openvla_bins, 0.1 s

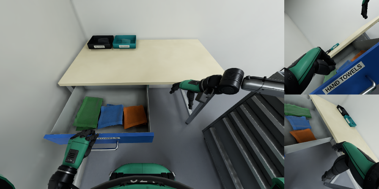R 191 22 508, -1 62 78, -59 -64 50, 96, tips 15 -12 123, 21 106 124, 4 106 125, -13 107 122, -28 104 102. L -211 188 463, 10 -8 99, -13 99 10, 0, tips 14 -40 124, 21 -49 125, 4 -50 125, -13 -51 121, -27 -53 110. Base. Head 0 44. Camera 1297, 0 -63 -77

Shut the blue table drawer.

130 127 128 129 130 131 254 128 128 128 128 128 128 128 128 128 128 128 128 128 128 128 128 133 126 131 127 126 0 127 129 128 128 128 128 128 128 128 128 128 128 128 128 128 128 128 128 128 128
